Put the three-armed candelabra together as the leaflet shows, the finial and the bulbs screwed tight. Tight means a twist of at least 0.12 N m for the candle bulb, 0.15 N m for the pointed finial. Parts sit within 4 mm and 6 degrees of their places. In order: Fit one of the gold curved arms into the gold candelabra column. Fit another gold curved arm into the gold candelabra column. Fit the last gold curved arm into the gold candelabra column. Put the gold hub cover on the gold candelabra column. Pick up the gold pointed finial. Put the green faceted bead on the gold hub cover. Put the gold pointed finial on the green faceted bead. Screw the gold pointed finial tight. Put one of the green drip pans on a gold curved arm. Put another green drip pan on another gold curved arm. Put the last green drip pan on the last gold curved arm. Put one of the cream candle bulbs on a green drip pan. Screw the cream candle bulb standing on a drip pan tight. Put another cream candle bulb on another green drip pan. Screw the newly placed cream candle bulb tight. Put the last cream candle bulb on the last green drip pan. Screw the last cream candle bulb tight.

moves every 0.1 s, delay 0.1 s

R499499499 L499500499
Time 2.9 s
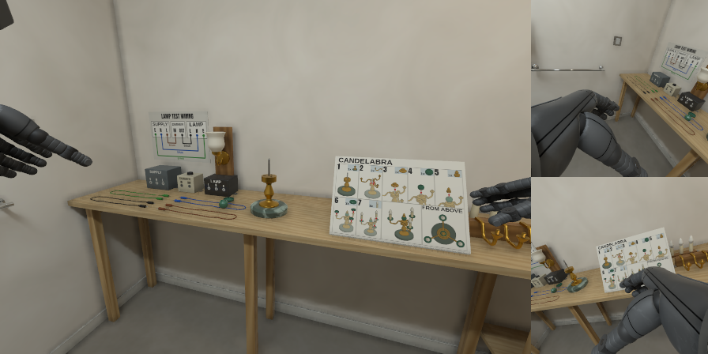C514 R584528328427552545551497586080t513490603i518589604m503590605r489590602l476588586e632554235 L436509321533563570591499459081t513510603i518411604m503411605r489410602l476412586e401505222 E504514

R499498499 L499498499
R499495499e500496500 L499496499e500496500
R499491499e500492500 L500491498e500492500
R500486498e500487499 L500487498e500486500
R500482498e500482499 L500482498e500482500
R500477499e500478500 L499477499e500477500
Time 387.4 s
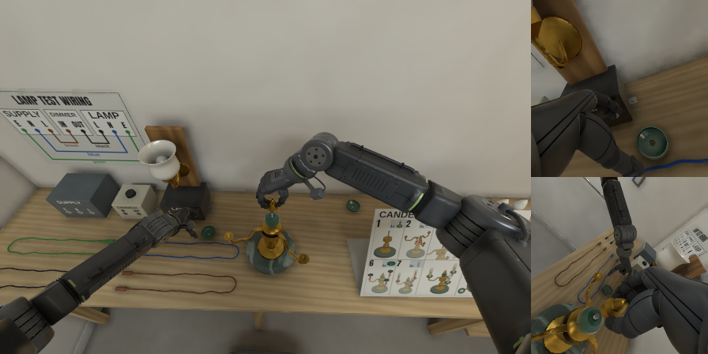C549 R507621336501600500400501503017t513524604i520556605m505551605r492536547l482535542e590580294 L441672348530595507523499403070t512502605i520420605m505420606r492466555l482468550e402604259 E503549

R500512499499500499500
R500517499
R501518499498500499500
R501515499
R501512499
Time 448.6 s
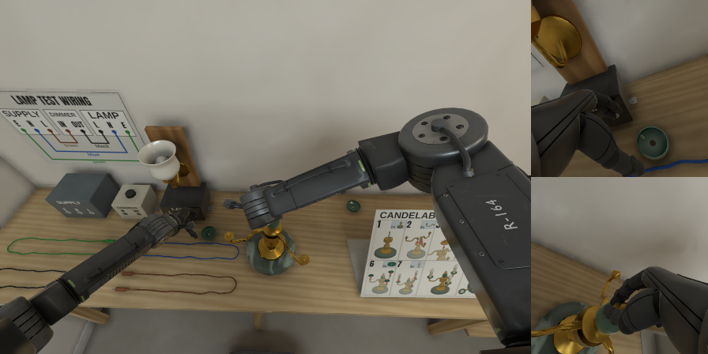C549 R506632334497600500545501589000t523542598i518547603m509553603r492536547l482535543e563549308 L442672348530595506523499403070t512502605i520420605m505420606r492466555l482468550e402604258 E503549

hold
R502499492m497484494
R501500493500502500500t495512493i498488495m499483493
Rt496513493i498487495m499482493
Ri498486495
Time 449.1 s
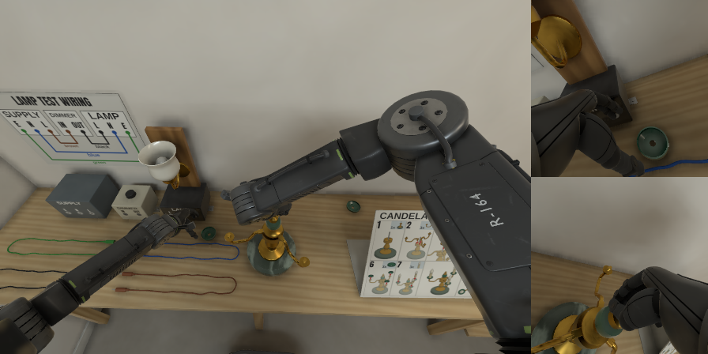C549 R507632334498600501561501579000t521543598i519547604m507552605r492536547l482535543e555545308 L442673348530595506523499403070t512502605i520420605m505420606r492466555l482468550e402604258 E503549

Rt495513493i498485494m495483492
Rt495514493m495482492
Rm496481491
Rt497514492
hold
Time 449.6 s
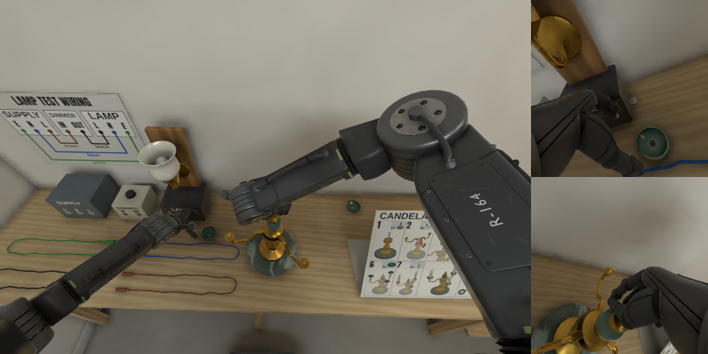C549 R507632334498600501561500579000t520544599i523548605m503550605r492536547l482535543e555545308 L442673348530595506523499403070t512502605i520420605m505420606r492466555l482468550e402604258 E503549

R499501493t498514492i494485494
Rt496507496i494488495m496487493r500500501l500500501
Rt493488504i497500499m497501499r500499503
Rt492471506i499513500m498512500r500498507l501497505
Rt492468506i500513500m499514500r500499504l500498504
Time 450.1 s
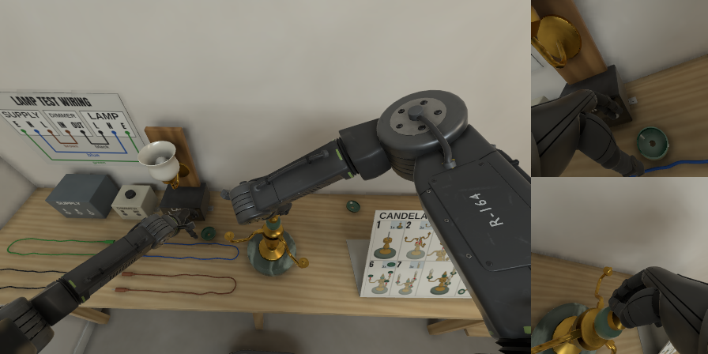C549 R507632334498600501562500579000t521544598i521549605m507551605r492535548l481535544e555545308 L441673348530595506523499403070t512502605i520420605m505420606r492466555l482468550e402604258 E503549

Rt489462506i501513500m499512499l500499503
Rt490471500i499508500m498509499r500500502l500500501
Rt497493500i499504500m499504499l501500502
Rt501503500m500499500
Rt502508501r500500502
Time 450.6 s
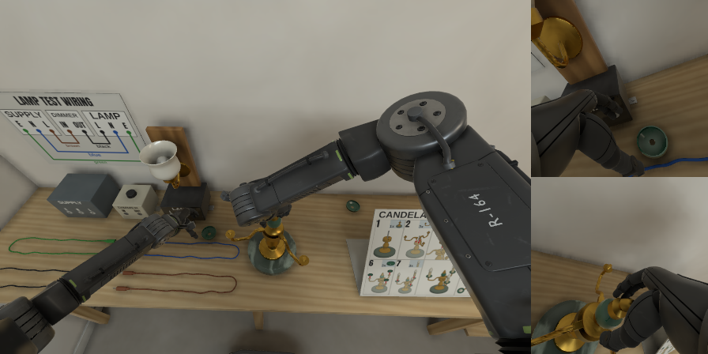C549 R507632334498600501562501579050t510505604i520565605m505569605r492534554l482533548e555546310 L442673349530595507523499403070t512502605i520420605m505420606r492466555l482468550e402604260 E503549

Rm500497501l500500501
Rt501503500
hold
hold
hold
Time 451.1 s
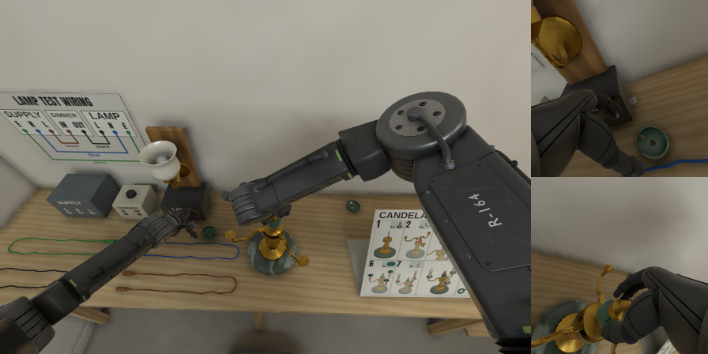C549 R506632334498600501562501579040t512513605i520565605m505566605r492534556l482533550e555546310 L442673348530595507523499403070t512502605i520420605m505420606r492466555l482468550e403604259 E503549

hold
hold
R501500499
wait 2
R501499499500493500500e500492499
R501499499500484500500
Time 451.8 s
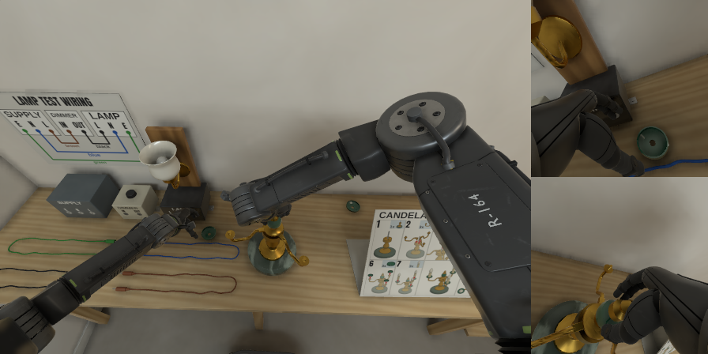C549 R507633334498600500562501579039t513513604i520565605m505566606r492534556l482533550e555546310 L442673348530595507523499403070t512502605i520420605m505420606r492466555l482468550e403604259 E503549

R502499499500466500500
R502499499500450500500e533492498
R503499499500438500500
R503500498500432500500
R503500498500430500500e537484492
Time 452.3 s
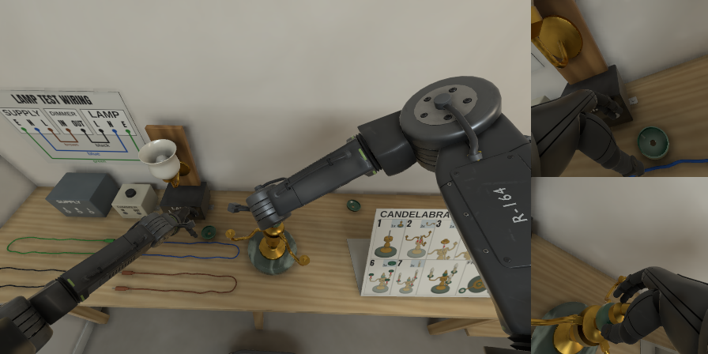C549 R507632335498600499518501598040t513513604i520565605m505566606r492534556l482533550e563541309 L442672348530595507523499403070t512502605i520420605m505420606r492466555l482468550e402604259 E503549

R502499498500429500500
R501499498500429500500
R502498499500432500500
R502498499500447500500
R503498499500464501500
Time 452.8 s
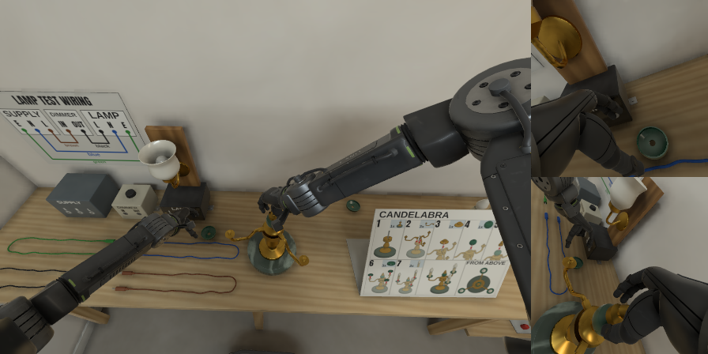C549 R506632334501600498429502571040t513513604i520565605m505566606r492534556l482533550e573533306 L441672348530595507523499403070t512502605i520420605m505420606r492466555l482468550e402604259 E503549

R502499499500478501500
R500499499500484501500
R500499499500487501500
R501499499500487500500e498502501
R502500499500487499500
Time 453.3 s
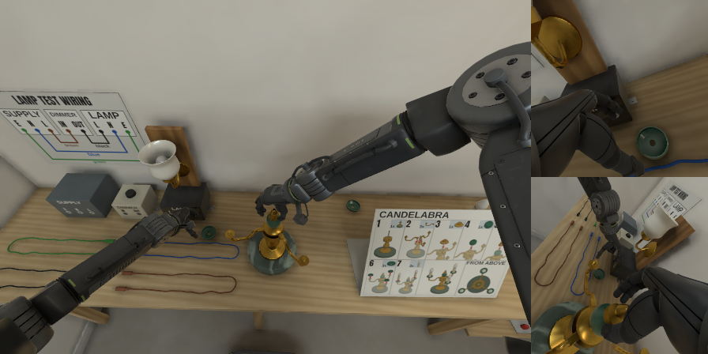C549 R507632334500600498408501539040t513513604i520565605m505566606r492534556l482533550e570530306 L441672348530595507523499403070t512502605i520420605m505420606r492466555l482468550e402604259 E503549

R502500499500487499500
R503500499500487499500
R502500499500487499500e506511501
R502500499500482500500
R501500499500471500500
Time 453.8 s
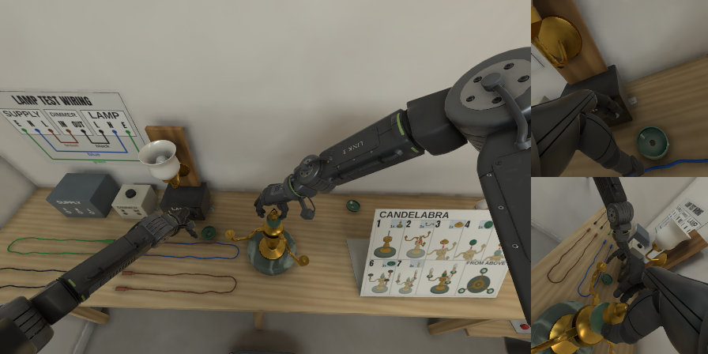C549 R507632334501600498402502522040t513513604i520565605m505566606r492534556l482533550e571532306 L442672348530595507523499403070t512502605i520420605m505420606r492466555l482468550e402604259 E503549

R501500500500468500500
R502499500500476500500
hold
hold
hold
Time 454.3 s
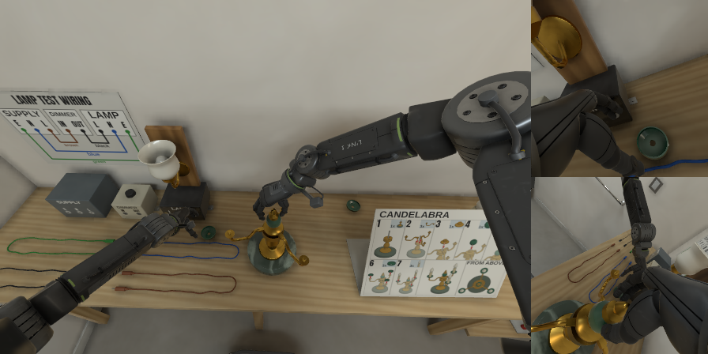C549 R507632335502600499401502489040t513513604i520565605m505566606r492534556l482533550e573538307 L441672348530595506523499403070t512502605i520420605m505420606r492466555l482468550e402604259 E503549

hold
hold
hold
R502500498t500505500i500495500m500495500
R502500496
Ri500495500m500494500
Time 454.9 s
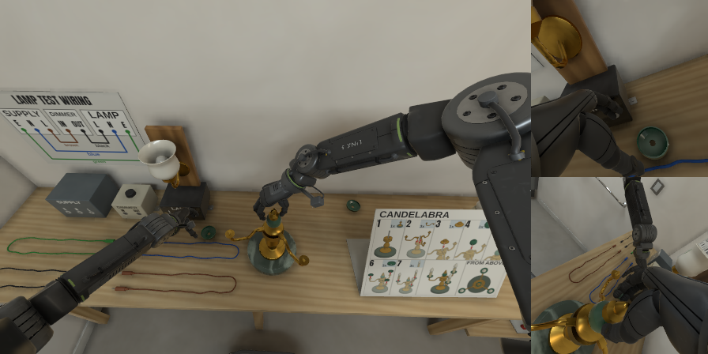C549 R507632334502600499401502488035t513515604i520563605m505563606r492534556l482533550e573538307 L441672348530595506523499403070t512502605i520420605m505420606r492466555l482468550e402604259 E503549

R502499497t500504500i500495500m500494500
Rt500504500i500495500m500494500
Rt500499500i500495500m500494500
Ri500495500m500494500
Ri500495500m500494500
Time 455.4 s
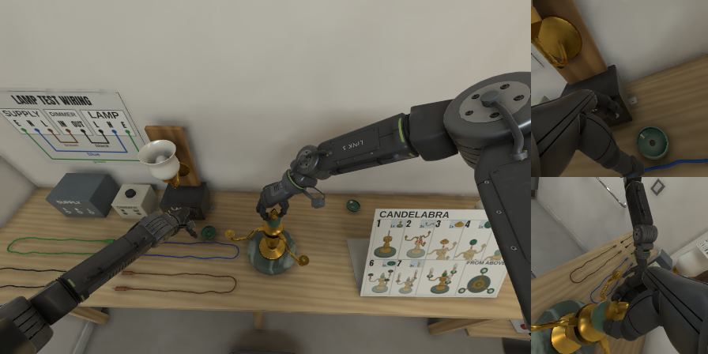C549 R508632334502600499401502488025t513518605i520556605m505555606r492534556l482533550e574538307 L441672348530595507523499403070t512502605i520420605m505420606r492466555l482468550e402604259 E503549

Ri500495500m500500499
Ri500494500
Rt501508499i499497499m500495498
Rt502521495i498491496m500488496r500500498l500500498
Rt503530489i497486493m499484493l501500498
